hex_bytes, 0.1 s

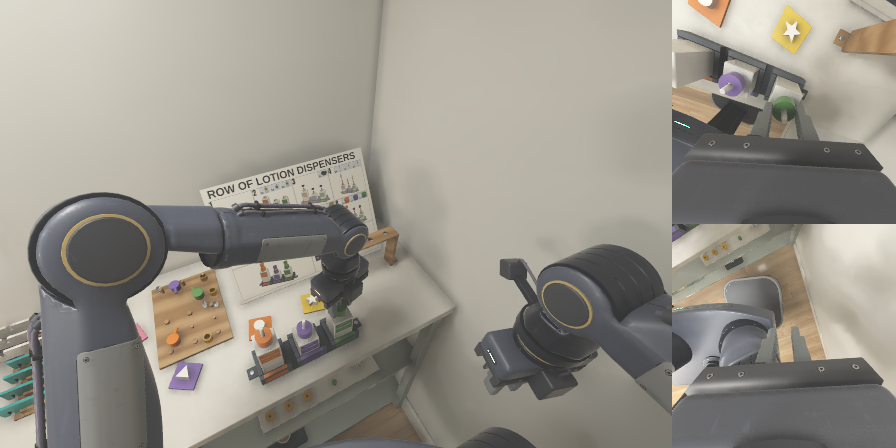R 231 458 159, 0 100 0, 99 0 17, 20. L 8 579 355, 0 100 0, 73 0 68, 32. Base. Camera 697, 0 69 72, 100 0 0

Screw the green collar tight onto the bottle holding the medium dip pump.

800800800800800800D1C7FD7FB8037FD802ABDCF5800800800
